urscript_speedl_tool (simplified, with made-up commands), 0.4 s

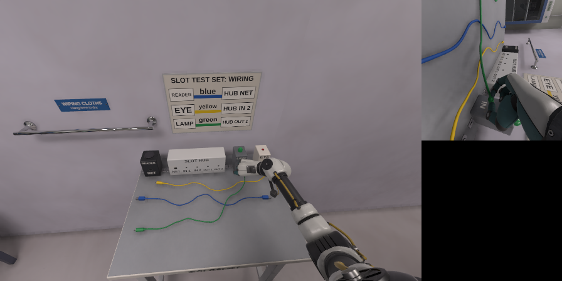R 155 653 587, -8 65 76, -99 0 -11, 2, tips 15 34 107, 21 56 110, 7 45 62, -10 43 56, -22 42 51. Base. Camera 706, 0 62 78, 100 0 0

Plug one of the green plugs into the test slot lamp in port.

speedl(in_tool([-0.015, -0.002, 0.017, 0.00, 0.00, 0.00]), a=5)
rq_move(255)
set_thumb([0.000, 0.000, 0.000])
set_index([0.000, 0.000, 0.000])
set_middle([0.000, 0.000, 0.000])
set_ring([0.000, 0.000, 0.000])
set_little([0.000, 0.000, 0.000])
set_base([0.000, 0.000, 0.000])
